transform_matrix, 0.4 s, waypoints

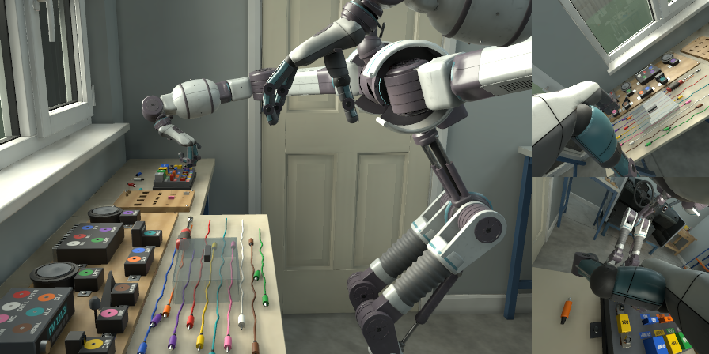R 756 -382 39, -2 2 -100, -90 44 3, 0, tips 116 60 78, 27 76 136, 9 54 93. L 362 582 369, 0 0 -100, -100 0 0, 119, tips 22 14 152, 30 -130 154, 6 -130 154. Base. Camera 445 1503 487, 0 -97 -25, -100 0 0
right matrix: -0.438 -0.899 -0.020 0.756 -0.899 0.438 0.022 -0.382 -0.011 0.028 -1.000 0.039; gripper: 0.000; thumb: 0.116 0.060 0.078; index: 0.027 0.076 0.136; middle: 0.009 0.054 0.093
left matrix: -0.004 -1.000 -0.003 0.362 -1.000 0.004 -0.002 0.582 0.002 0.003 -1.000 0.369; gripper: 0.119; thumb: 0.022 0.014 0.152; index: 0.030 -0.130 0.154; middle: 0.006 -0.130 0.154
base: 0.000 0.000 0.000

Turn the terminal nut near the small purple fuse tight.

right matrix: 0.087 -0.996 -0.029 0.764 -0.996 -0.086 -0.009 -0.381 0.007 0.030 -1.000 0.039; index: 0.027 0.076 0.135
left matrix: -0.004 -1.000 -0.001 0.362 -1.000 0.004 -0.003 0.582 0.003 0.001 -1.000 0.369
